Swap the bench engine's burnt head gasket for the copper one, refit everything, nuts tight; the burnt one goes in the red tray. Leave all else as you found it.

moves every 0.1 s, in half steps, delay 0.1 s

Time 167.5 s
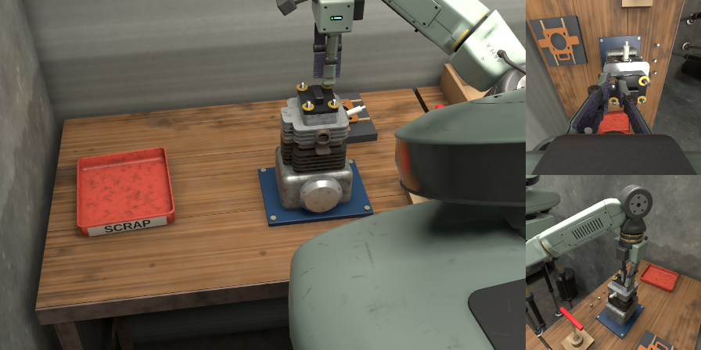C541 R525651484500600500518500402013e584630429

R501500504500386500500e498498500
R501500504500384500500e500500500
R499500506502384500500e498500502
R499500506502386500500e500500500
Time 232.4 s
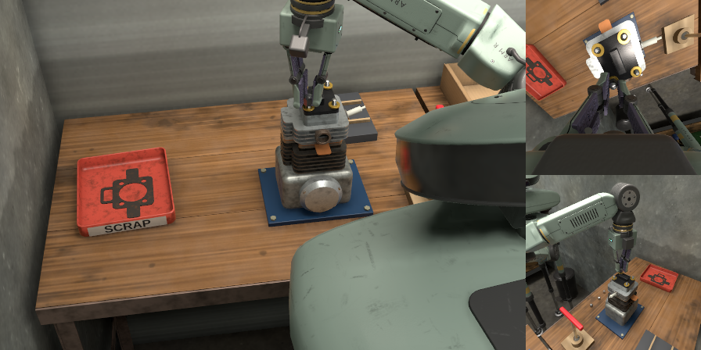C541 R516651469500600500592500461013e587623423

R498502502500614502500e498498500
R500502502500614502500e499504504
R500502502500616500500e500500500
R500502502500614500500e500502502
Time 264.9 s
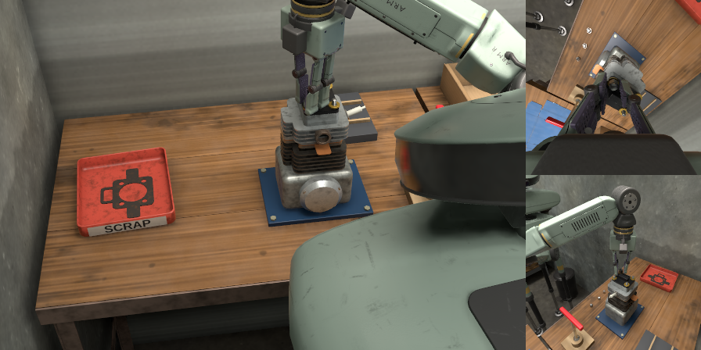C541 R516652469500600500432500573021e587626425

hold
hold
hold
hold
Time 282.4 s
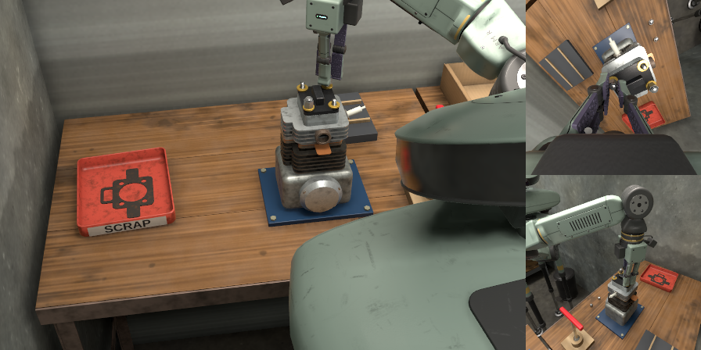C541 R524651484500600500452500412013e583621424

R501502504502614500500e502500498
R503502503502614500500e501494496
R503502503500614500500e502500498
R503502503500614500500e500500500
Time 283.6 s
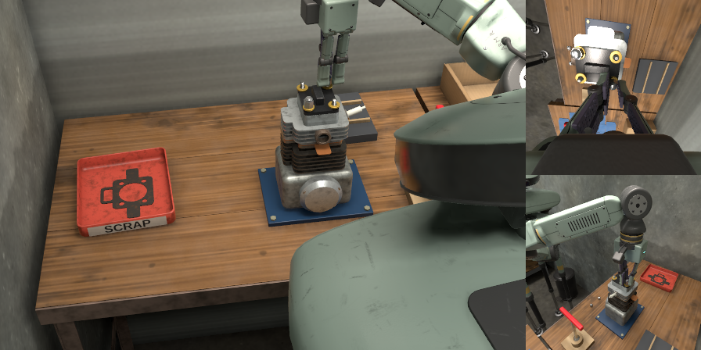C541 R525651484500600500486500599013e584621423

R502502500500526500500
hold
hold
R502502500500498500510
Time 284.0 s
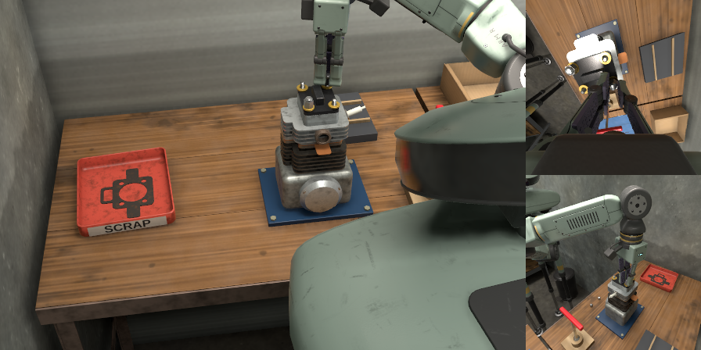C541 R525651484500600500516500599013e584619422

R502500500500492500508
R502500500500470498500
R500500500500444498500
R498500500500418500500
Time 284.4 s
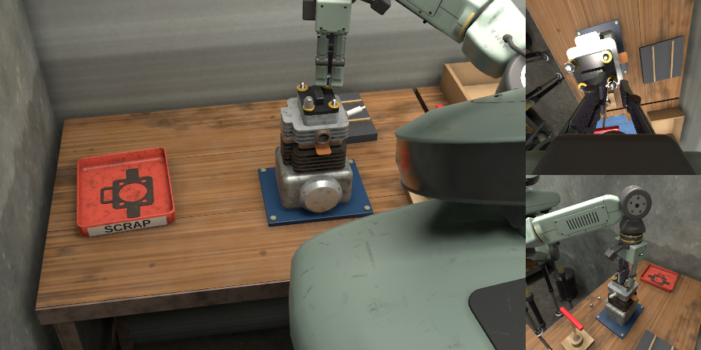C541 R525651484500600500506500600021e584620422

R498500502500398500500
R498500502500388500500
R496500499500388500500
R498500500500386500500
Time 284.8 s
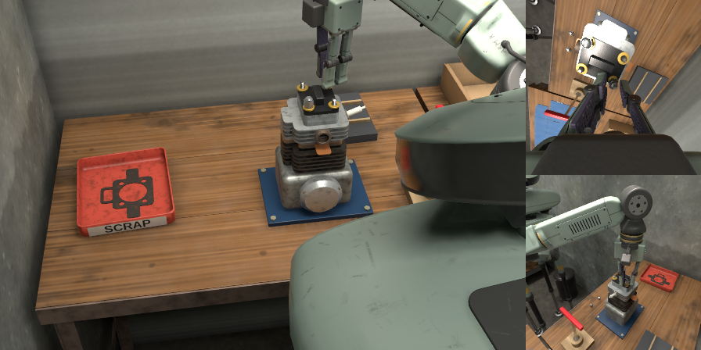C541 R525651485500600500440500580022e584624425

R500500500500386498500
R500500500500386500500
R500500498500386500500
R500500500500388500500e499508504
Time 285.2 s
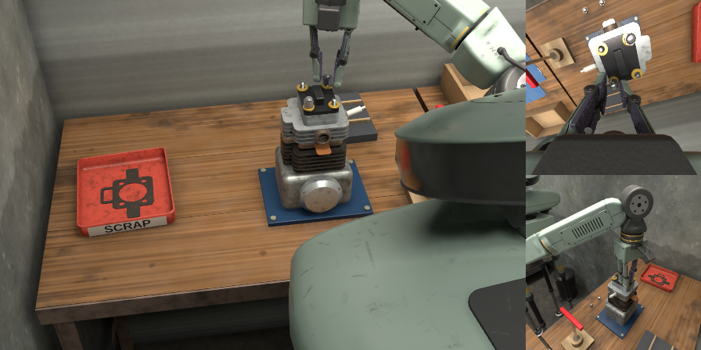C541 R525651484500600500400500509022e584629428

R500500500500388500500e498498500
R500500500500386500500e500496498
R500500500500386500500e500500500
R500500500500388500500e500500500
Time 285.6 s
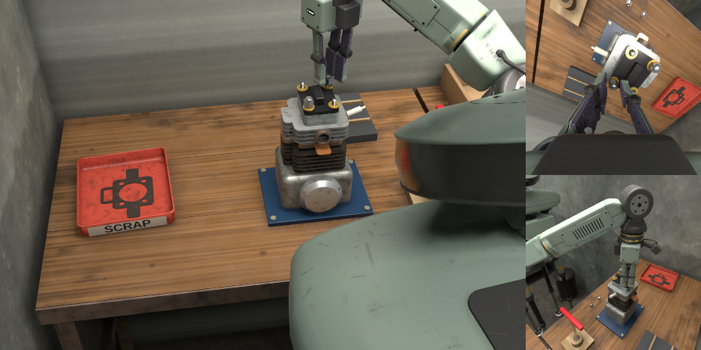C541 R525651484500600500427500432022e584630429

R500500500500388500500e500500500
R500500500500388500500e500500498
R500500500500386500500e500500500
R500500500500386500500e500500500
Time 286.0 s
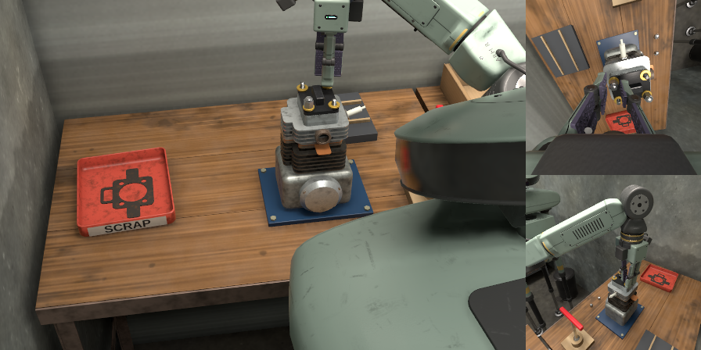C541 R525651484500600500500500400022e583630429

R500500500500386500500e500500500
R500502500500386500500e500500498
R500500500500386500500e503500497
R500500498500386500500e502500498
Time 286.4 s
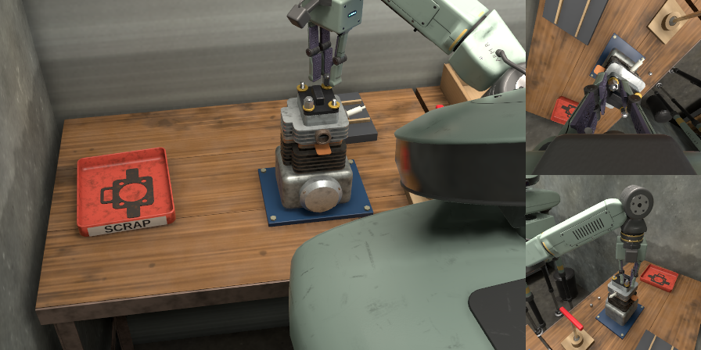C541 R525651484500600500574500432022e583630429

R500500498500388500500e502500500
R500500498500392500500e502500498
R500498498500408500487
R500498498500438500500e500500498
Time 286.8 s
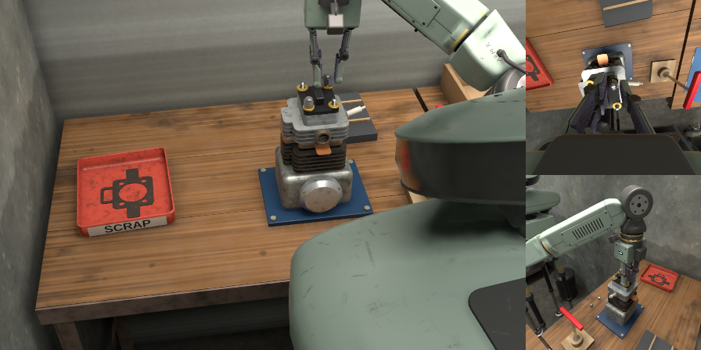C541 R525651484500600500600500508022e584630429

R500500500500478500500
R500500500500518500500
R500500500500550500500
R500500500500582500500
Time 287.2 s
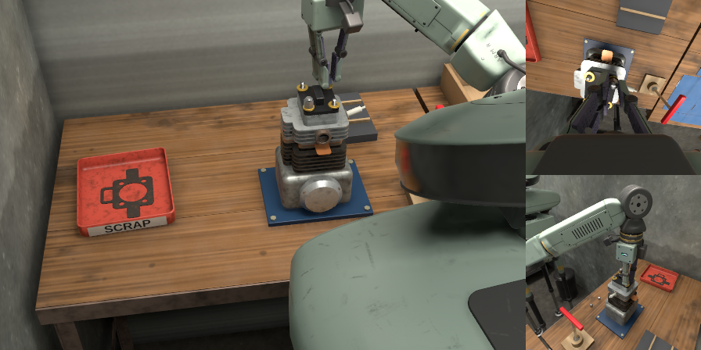C541 R525651484500600500596500529014e584630428

R498500500500602500495
R498500502500612500500
R498500502500614500500
R500500502500612500500
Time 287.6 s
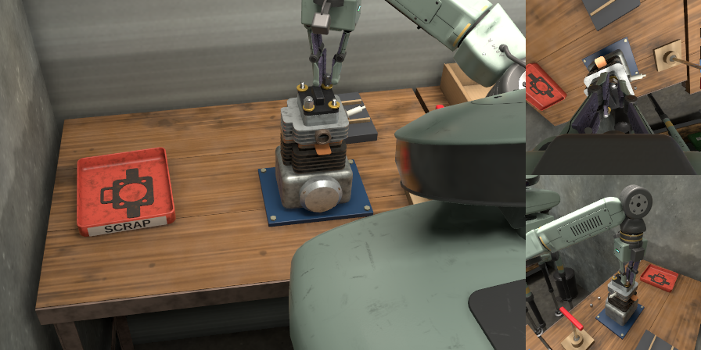C541 R525651484500600500592500461014e584626426

R500500502500614500500
R500500502500614500500e497488493
R500500502500612498500e498494498
R499500504500612500500e500502502
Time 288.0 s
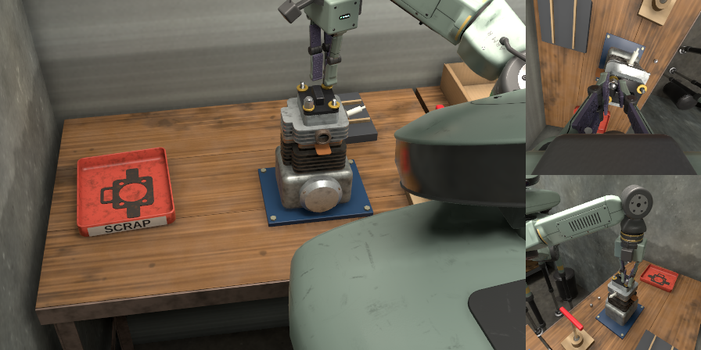C541 R524651484500600500532500405014e583622423

R502500502500614500500
R502500502500614500500e500502500
R502500502500614498500
R502500502500612498500e499504504
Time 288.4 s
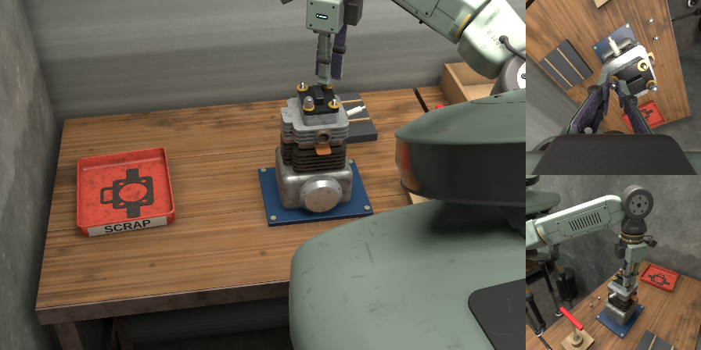C541 R524651484500600499452499413014e583621423

R502500502502614500500
R503500503500616500500e503506503
R503500503500612500500
R504500501500614500500e500502500
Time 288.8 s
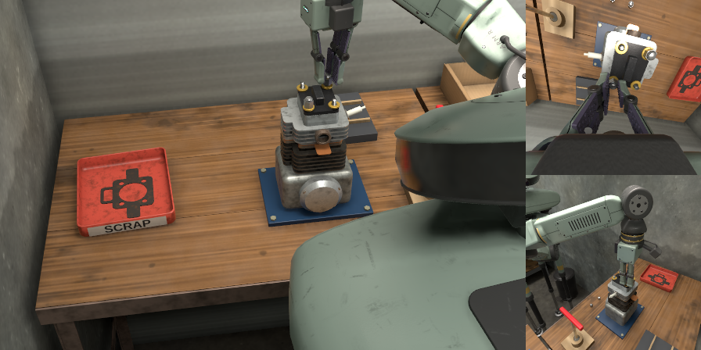C541 R525651485500600500403500476014e583621423

R504500501500616498500e500502498
R502500500500616498500e500504502
R502500500500612500500e502498498
R502500498500614500500e502502500
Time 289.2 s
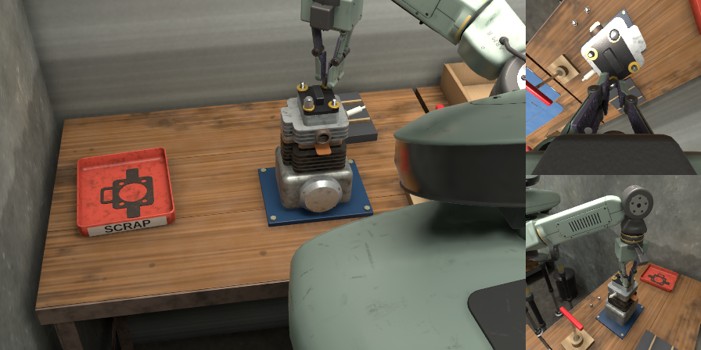C541 R525651485500600500417500556014e583621423

R502500498500612500500e502500498
R502500498500612500500
R502500498500608500500e500496498
R502500500500568500500
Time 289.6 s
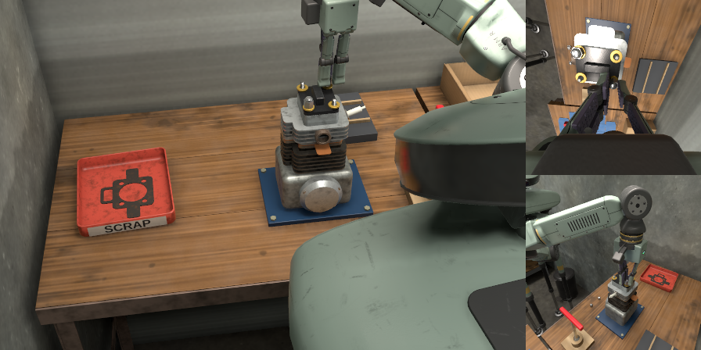C541 R525651484500600500485500599014e584621422

R502500500500526500500
hold
hold
R502500500500496500510
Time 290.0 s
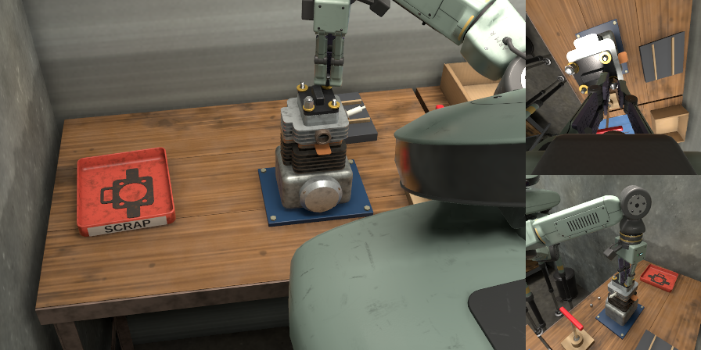C541 R525651484500600500516500599014e584621423

R502500500500490500507
R500500502500468500500
R498500502500444498500e499518514
R496500499500418498500
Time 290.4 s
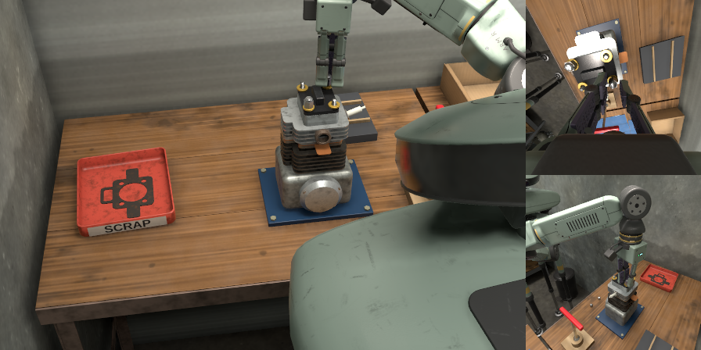C541 R526651484499600500506500600021e584622423

R496500499500398500500
R498500500500390500500
R500500500500388500500
R500500500500388500500
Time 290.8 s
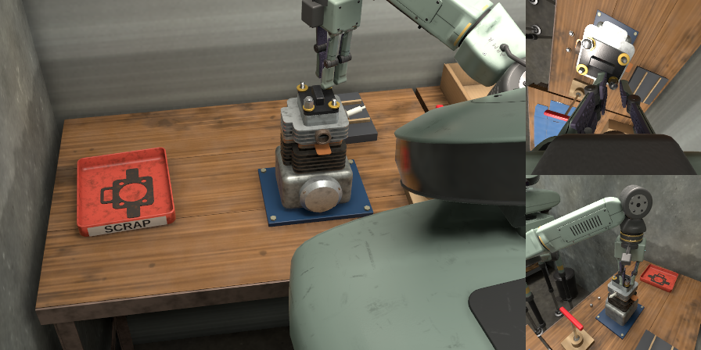C541 R525651484500600500440500580021e584627427

R500500500500386500500
R498500500500386500500e496508507
R500500500500388498500e498500502
R500500500500390498500e498498500
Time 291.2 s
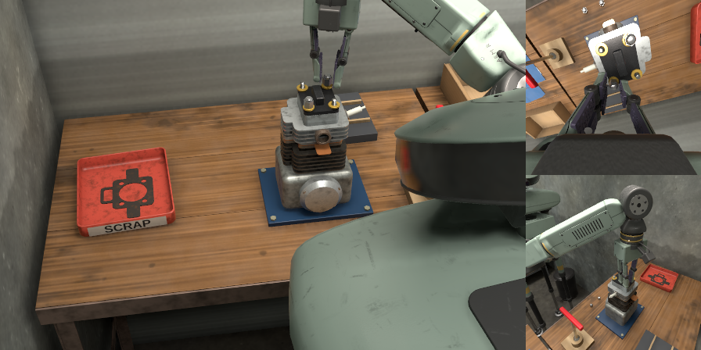C541 R525651484500600500400500509021e584630429

R500500500500386500500e500500500
R500500500500386500500e500500498
R500500500500386500500e500500498
R500500500500388500500e500500500
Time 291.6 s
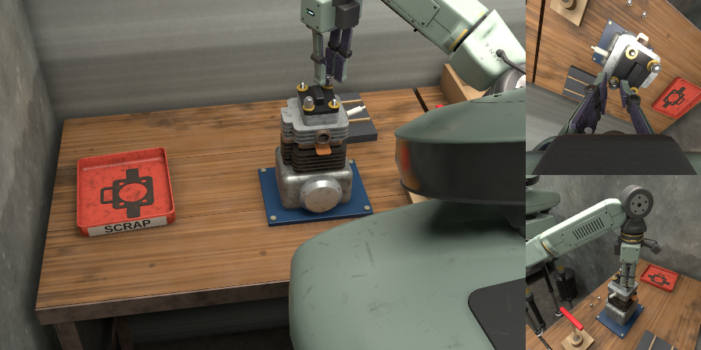C541 R525651484500600500427500432021e584630429

R500500500500386500500e500500502
R500500500500388500500e500500500
R500500500500386500500e500498500
R500500500500388500500e500498500
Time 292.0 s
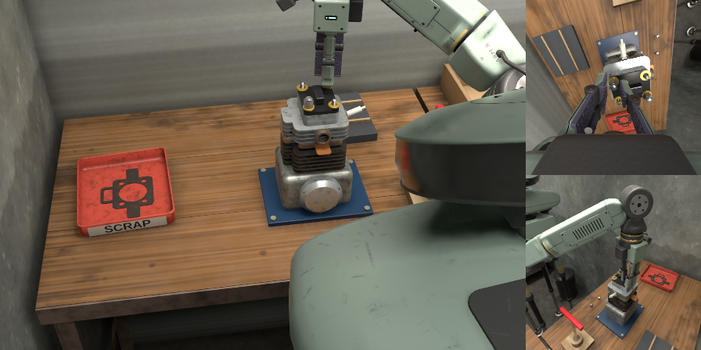C541 R525651484500600500500500400021e584630429

R500500500500386500500e500500500
R500500500500386500500e500500500
R500500498500386500500e500500500
R500500498500388500500e500500500
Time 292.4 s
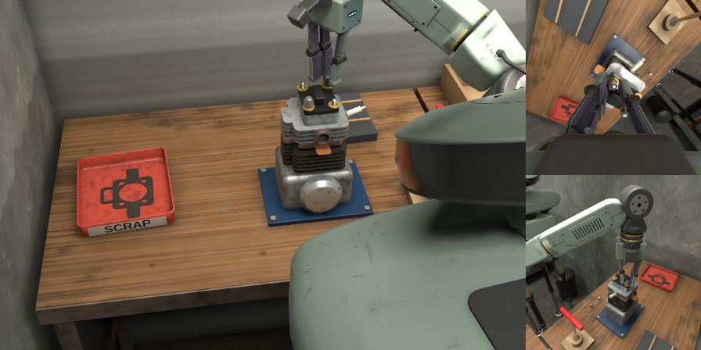C541 R525651484500600500575500433021e584630429

R500500498500390500500e500500500
R500500498500392500500e500498498
R502500498500406500488
R502498500500438500500e500500500
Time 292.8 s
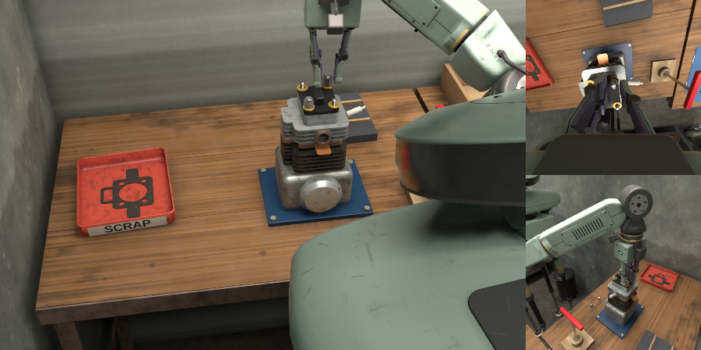C541 R525651484500600500600500507021e584630429

hold
R500500500500518498500
R500500500500552498500
R500500500500582500494
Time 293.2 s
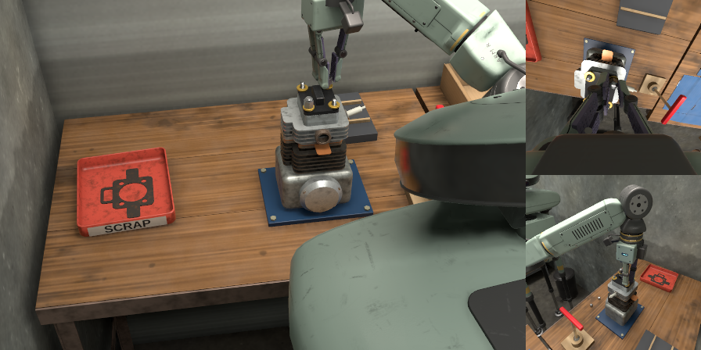C541 R525651484500600499596500529014e584630429

R500500500502604500500
R500500502500610500500
R500500502500612500500
R500500502500616500500e496468481
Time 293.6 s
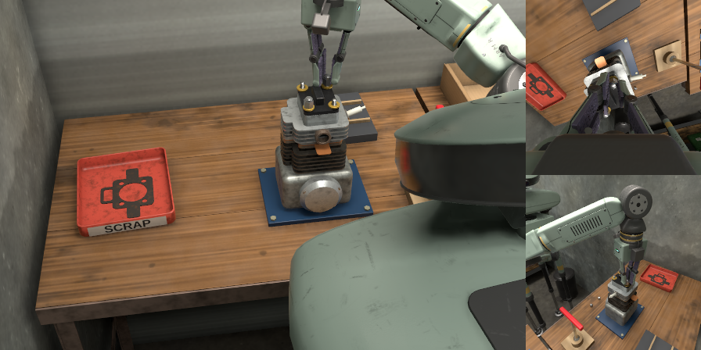C541 R525651484500600500592500462014e584626426

R500500502500614500500
R500500502500612500500e497490495
R500500502500614498500e498500502
R502500502500614498500e499504504
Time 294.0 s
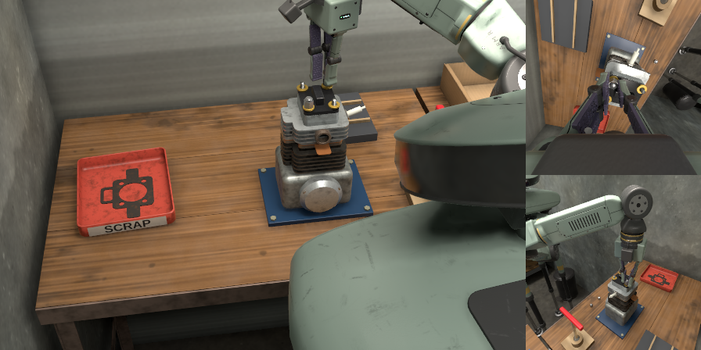C541 R524651484499600500533500406014e583621423

R502500502500614500500
R502500502500614500500e500500500
R502500502500612500500
R502500502500614500500e502504502
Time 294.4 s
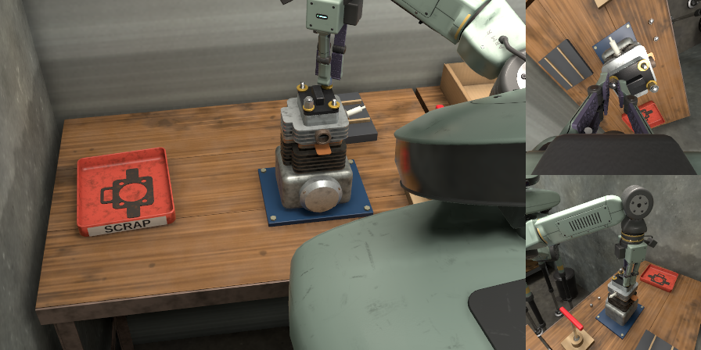C541 R524651484500600500452499412014e583621423

R503500503500616498500e500502500
R503500503500616498500e501506504
R504500501500616498500
R502500500500614500500e500498498
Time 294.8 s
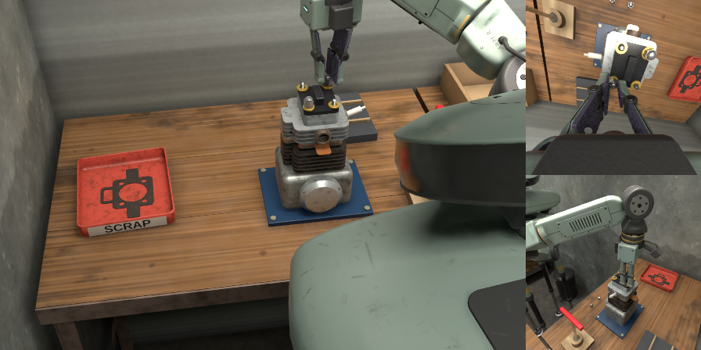C541 R525651485500600499403500477014e583622424

R502500500500612500500e500502498
R502500500500614500500e502504500
R502500500500612500500e502500498
R502500498500614498500e502502500
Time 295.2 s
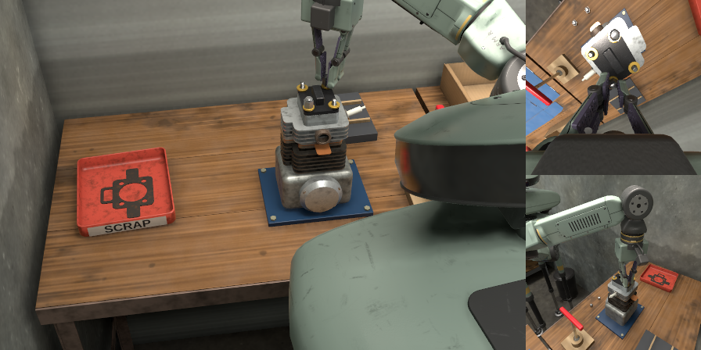C541 R525651485500600500417500556014e583621423

R502500498500614498500e502500498
R502500498500616500500
R502500498500606500500e500496498
R502500500500570500500
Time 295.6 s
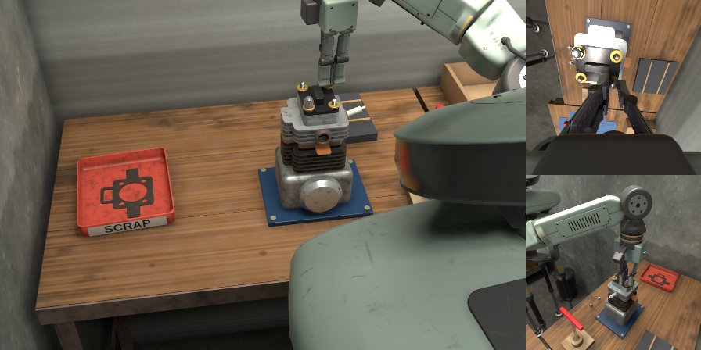C541 R525651484500600500485500599014e584621423

hold
hold
hold
R502500500500496500510
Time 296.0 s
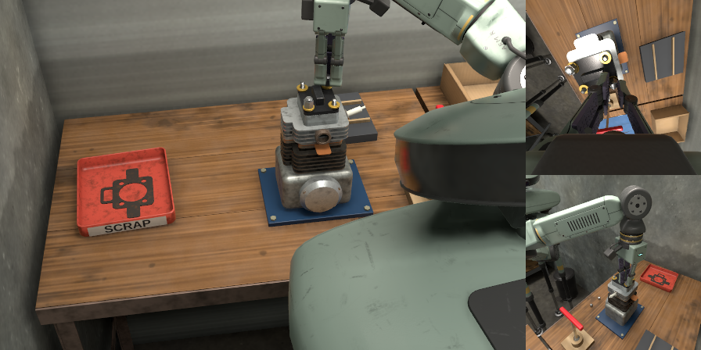C541 R525651484500600500516500599014e584621423

R502500500500490500507
R500500502500468500500
R498500502500444500500e499520514
R498500500500418500500
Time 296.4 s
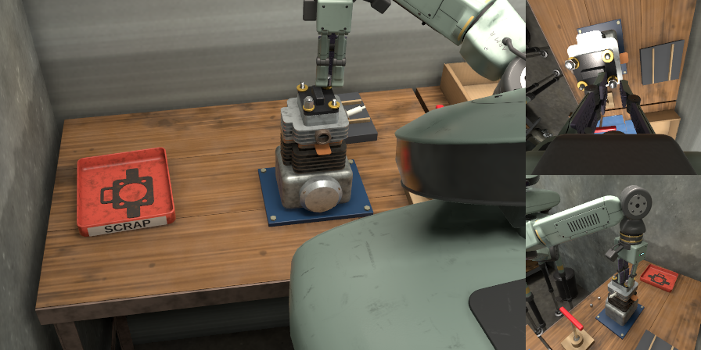C541 R525651484500600500500500600021e584622423

R498500500500398500500
R498500500500390500500
R498500500500386500500
R498500500500388500500
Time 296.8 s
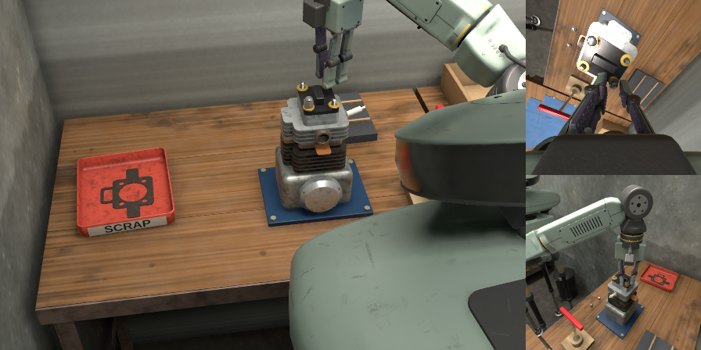C541 R525651484500600500433500574021e584627427

R500500500500384500500
R500500500500388500500e499508506
R500500500502386500500e500500502
R500500500502388500500e500498500
